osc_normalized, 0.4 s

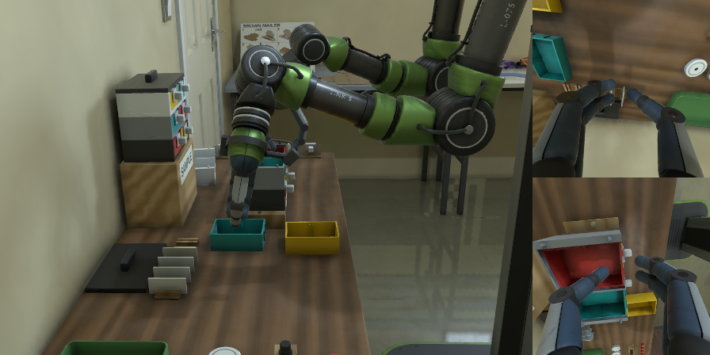R 482 -88 148, -5 0 -100, -100 -1 5, 35, tips 0 -26 145, 12 27 146, -12 27 146. L 549 315 151, 19 -3 -98, -1 100 -3, 15, tips 0 16 145, 12 -16 146, -12 -16 146. Base. Camera 440 1188 542, 6 -94 -35, -100 -6 -3

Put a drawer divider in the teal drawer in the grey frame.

[-0.099, -0.456, 0.242, 0.085, -0.041, -0.610, 0.43, 0.000, -0.010, 0.004, 0.000, 0.000, 0.000, 0.000, -0.006, -0.001, 0.424, -0.333, -0.200, -0.025, 0.049, -0.015, 0.76, 0.000, 0.000, 0.000, 0.000, 0.000, 0.000, 0.000, 0.000, 0.000, 0.000, 0.000, 0.000]
